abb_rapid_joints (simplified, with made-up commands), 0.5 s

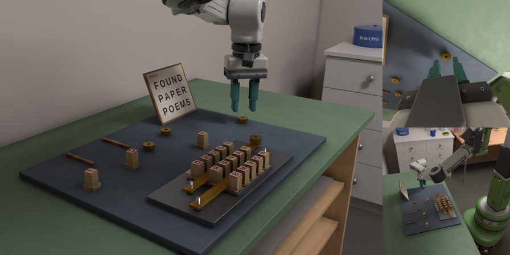R joints -23 71 108 100 -68 -77 -27, 676 -215 62, 0 0 -100, -83 -56 0, 33. Torso joints 503. Base. Camera 335 718 385, 43 -83 -36, -89 -46 0
MoveAbsJ [-23.0,71.3,107.7,99.9,-68.1,-77.0,-26.7], v10, fine, tool0;
g_MoveTo 33.2;
Set_torso [503.4];
Set_base [0.0,0.0,0.0];

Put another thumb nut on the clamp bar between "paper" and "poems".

MoveAbsJ [-22.2,69.9,107.6,97.8,-67.2,-76.6,-30.7], v30, fine, tool0;
Set_base [0.0,0.1,0.0];
